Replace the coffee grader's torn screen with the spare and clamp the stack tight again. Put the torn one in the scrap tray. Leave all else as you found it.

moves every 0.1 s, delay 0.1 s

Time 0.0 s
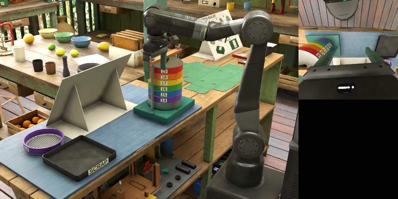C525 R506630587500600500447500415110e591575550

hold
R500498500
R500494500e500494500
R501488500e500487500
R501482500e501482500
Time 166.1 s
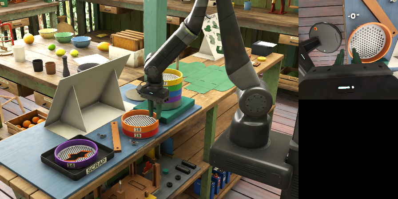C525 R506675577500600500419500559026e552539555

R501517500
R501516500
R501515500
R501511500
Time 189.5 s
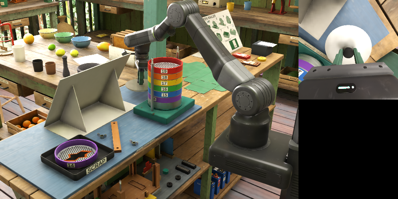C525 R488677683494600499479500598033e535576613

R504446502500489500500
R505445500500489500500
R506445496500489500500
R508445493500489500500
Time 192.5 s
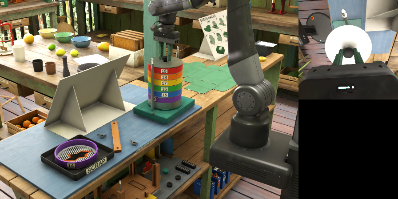C525 R518633637496600496419500558033e570535572

hold
hold
R500500499500500500523
hold
hold
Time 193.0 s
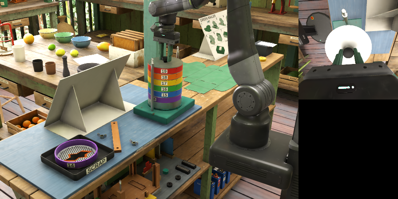C525 R518633637496600496419500558035e570535572

hold
hold
hold
R501495499
R501490499
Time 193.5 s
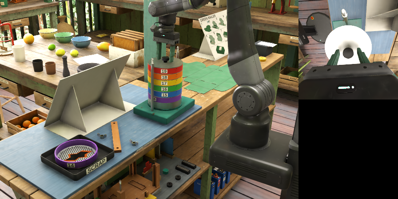C525 R518633637497600495419500558056e570535572

R501486499
R500485498
R494489489502498498500
R486495479505495497485
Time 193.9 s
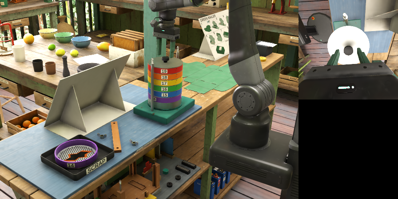C525 R517628636497600496419500558056e571535571

R479501469504492498500
R475506463501490499500
R473512459500489500500
R471516458500488500500
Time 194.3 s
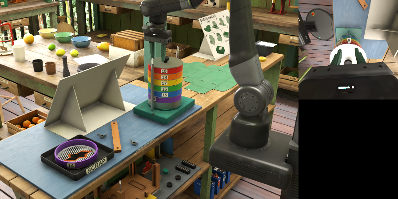C525 R507629622500600500412500547041e570534565

R472519458500488500500
R472522460500489501500
R472525461499489501500
R473528462499489500500
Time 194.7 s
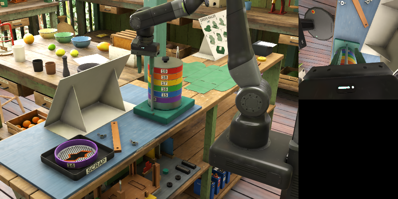C525 R494638604500600501405500531041e565535561

R474530463500489500500
R474531464500489501500
R475532465499489501500
R476533466499489500500
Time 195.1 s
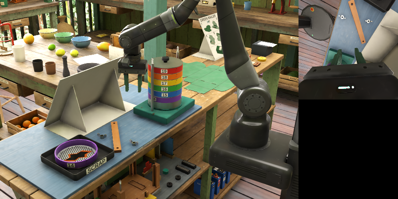C525 R482652588500600501401500514041e553539558

R477534468500489500500
R479534469500489501500
R481532473499489501500
R484530477499489501500
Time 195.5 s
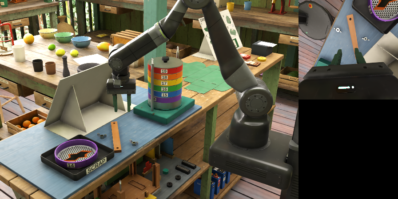C525 R472668573500600501400500497041e539546553

R487527481500491501500
R492523486500494500500
R497518493500497500500
R500514499
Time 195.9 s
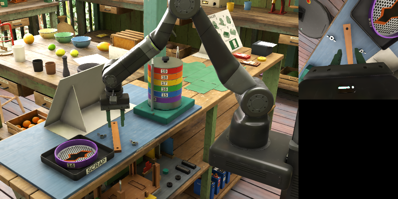C525 R467679566501600500401501485041e529553549

R501509500
R501506500
hold
hold
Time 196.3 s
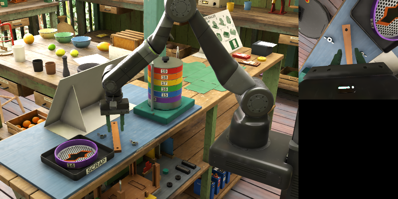C525 R466683566500600501401500484041e526555549

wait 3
R502499501
hold
R502499501
hold
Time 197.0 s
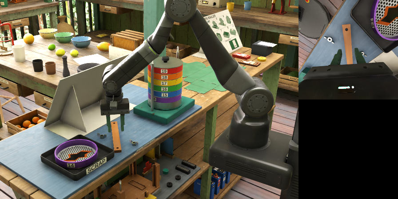C525 R466683566500600500401500484041e526555549

hold
R502506500
R502514500
R501517501
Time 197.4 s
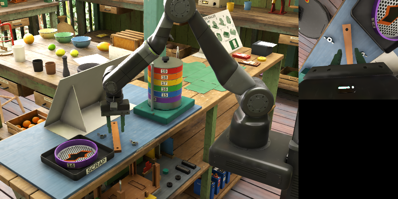C525 R467685566500600500401500484041e525556549

R501516501
R501515500
R501515500
R501511500
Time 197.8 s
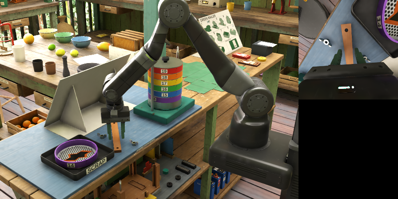C525 R467693566500600500401501484041e520560549

R501507500
hold
hold
R501499501500500501460
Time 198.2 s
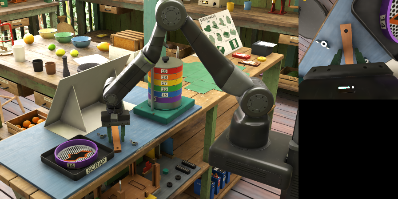C525 R466696566500600500401500484041e518562549

hold
hold
R501499500
hold
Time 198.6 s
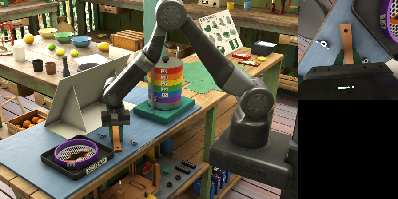C525 R466696566500600501401500484027e518562549

hold
R501495500
R501491500
R502487500
R502483502
R505477508500502500500
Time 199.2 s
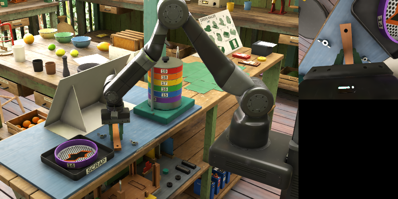C525 R467693566500600500401500484027e520560549

R509470515500505500500
R511465523500507500500
R511462528500509499500
R509460532500510499500
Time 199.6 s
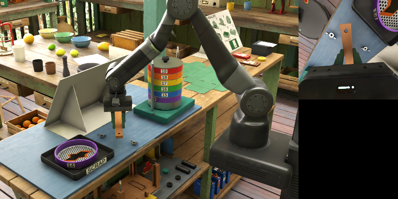C525 R469680572499600500400499491027e529553553

R508458534500510500500
R507458535500510500500
R507458535500510500500
R506458535500510500500
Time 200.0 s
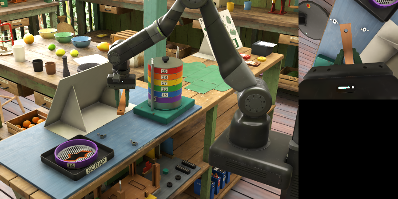C525 R473662587500600500400500506027e540546559

R507457535501510500500
R509458534501510500500
R512458532500510500500
R516458532500510500500
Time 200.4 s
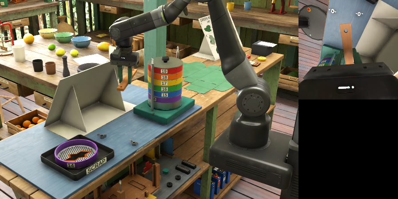C525 R475644603500600500402500522027e548542564

R521460531500510499500
R527463530500510500500
R533467528501510500500
R538472525501510499500
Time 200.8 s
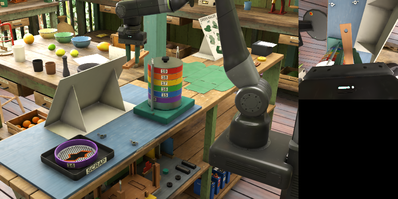C525 R484626617500600499407500537027e557538567

R541479521500510499500
R541487517500510500500
R540493514500510500500
R535499510500508499500
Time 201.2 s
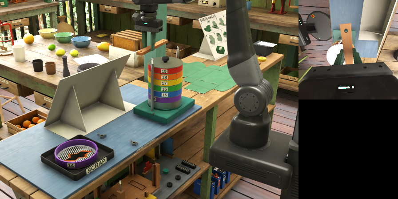C525 R502617627500600500414500551027e568535566

R528504507501506499500
R516508503
R505510500
R500509499500500500500
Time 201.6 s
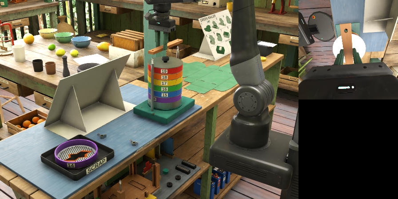C525 R513618630500600500419500559027e574533565

R500505499
hold
R501500499
hold
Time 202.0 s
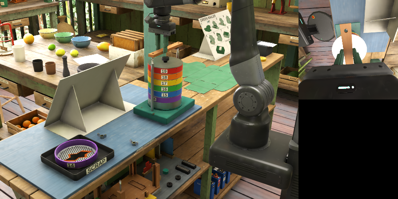C525 R513621630500600500419500559027e573533566

hold
hold
hold
R500499499
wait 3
R500500499
R500501499
R500502499
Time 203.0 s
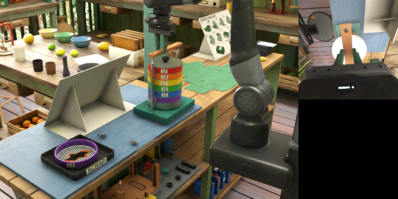C525 R513621630500600500419500559027e573533566

R501504499
R501505499
R501505499
R501505499
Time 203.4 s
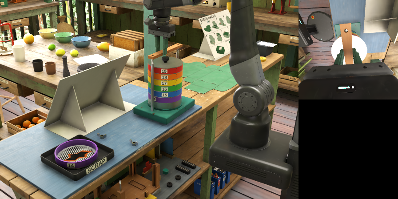C525 R513623630500600500419500559027e573534566

R501505499
R501504499
R501504499
R501505499
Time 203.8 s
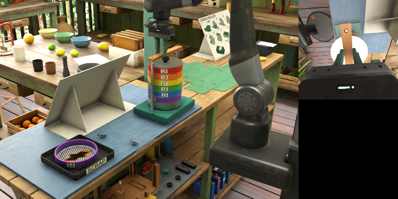C525 R513626630500600500419500559027e572534567

R501505499
R501505499
R501504499
R501503499
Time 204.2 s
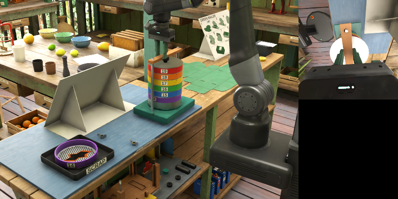C525 R513628630500600500419500559027e571534567

R501502499
hold
hold
R501499499500500500500
hold
hold
hold
R501499499500500500514
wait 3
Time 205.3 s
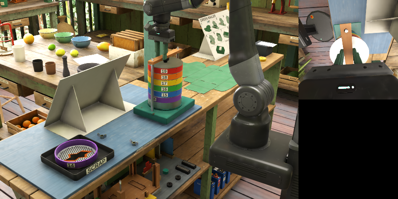C525 R513629630500600501419500559027e571534567

hold
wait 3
R501496499
R501492499
R501487499
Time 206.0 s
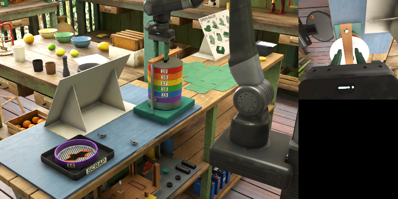C525 R513628630500600500419500559041e571534567

R500484498
R497484492499496500500
R494485484499492500497
R491488476500488500500
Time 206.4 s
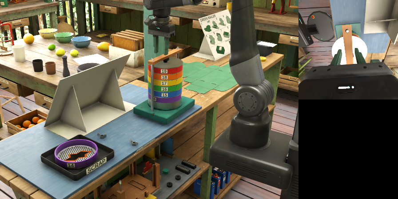C525 R512622629500600500418500557041e573533565

R488492471500484500500
R487496467500482500500
R486500465500482500500
R486506463500483501500
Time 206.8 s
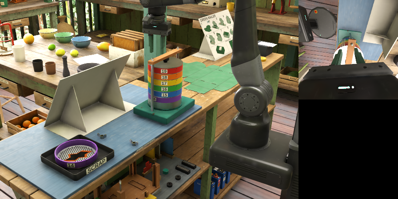C525 R507618617500600500407500537038e575532560

R485511463499483501500
R486515464499482500500
R486519464500482500500
R487522465500483500500
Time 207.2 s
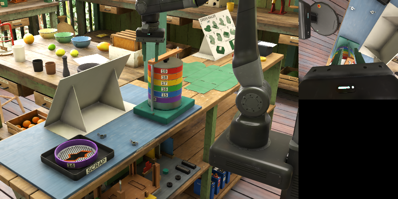C525 R500623600500600500401500510038e575532556

R488524467500483500500
R488527469499483500500
R489529471499482501500
R490531473500482501500
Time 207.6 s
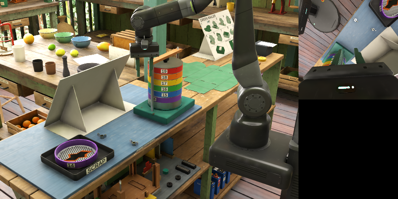C525 R495634585501600500401501483038e570533554

R491531474500483500500
R492532476499483500500
R492532478499482501500
R493532480500482501500
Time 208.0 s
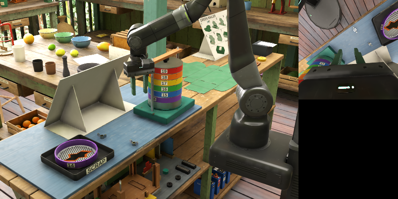C525 R490648574500600500410501457038e561535552

R494532482500483500500
R495532484500483500500
R495531486500483500500
R496529488499483501500
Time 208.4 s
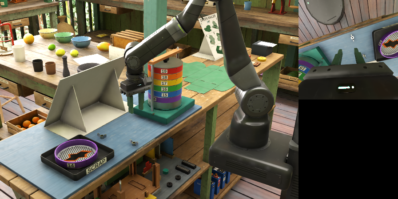C525 R487663566500600501425501434038e551540549

R497527490499483501500
R498524492500486500500
R499522494500490500500
R500518497
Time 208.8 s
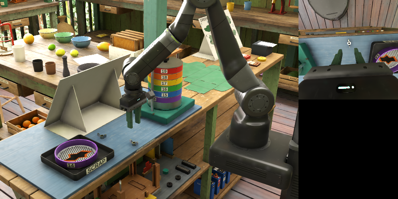C525 R485676561500600500443500418038e541545547

R501514500
R501510501500500500500
R501506500
R501502500
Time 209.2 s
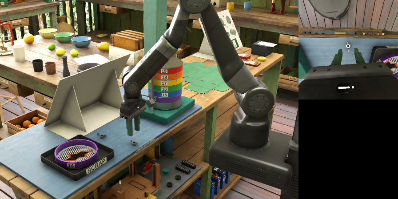C525 R484683560500600500447500415038e535548546

hold
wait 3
R502499501
hold
hold
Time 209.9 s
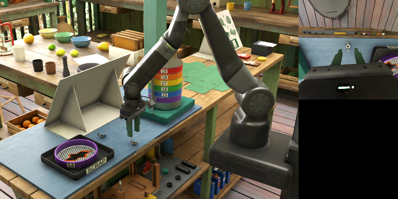C525 R485683560500600500447500415038e535548546

hold
R501507501
R501514501
R501517500
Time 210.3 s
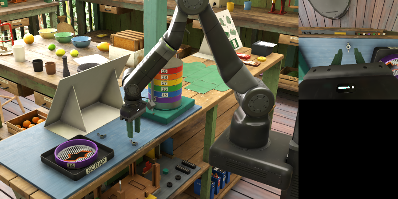C525 R485686560500600500447500415038e534549546

R501517500
R501516500
R501515501
R501511501
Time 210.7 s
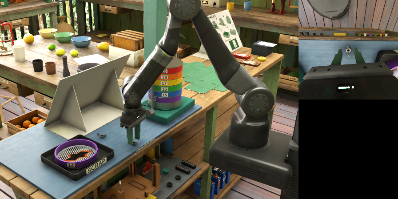C525 R484693560500600500447500415038e528553546

R501506500
R501502500
hold
hold
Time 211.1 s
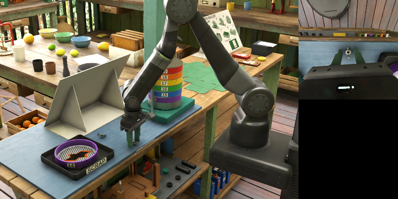C525 R484696560500600500447500415038e525556546

R502499500500500500462
hold
hold
hold
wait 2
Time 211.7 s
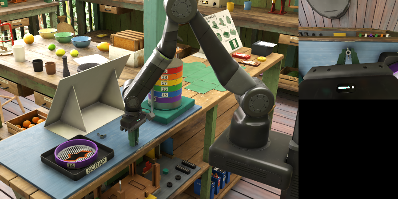C525 R485696560500600500447500415016e525556546

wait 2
R501495500
R501491500
R501487500
R502484501
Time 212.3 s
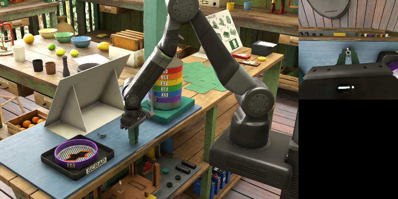C525 R485694560500600500447500415016e527554546

R507480506500498500500
R512476511500497501500
R517473516500496500500
R520470519500495500500
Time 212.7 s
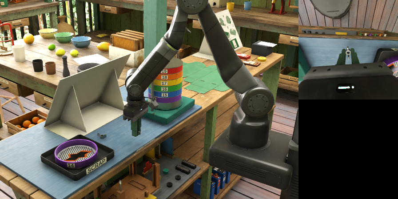C525 R488684564500600500449500414016e534549548

R524467523500494500500
R526464525500494500500
R527463527500495499500
R528462528500495499500
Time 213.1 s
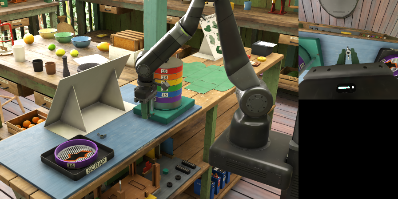C525 R498669574499600500457499410016e550540552

R528462529501494500500
R526462530501494500500
R525462531500494499500
R523462533500494499500
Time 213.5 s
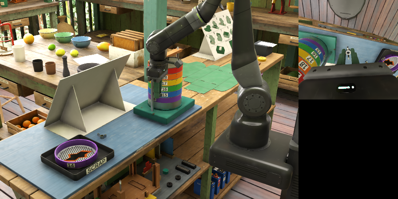C525 R510652587499600500465499406016e570533555

R521463535501494500500
R520464537501495500500
R519466539501495499500
R517469542500494499500
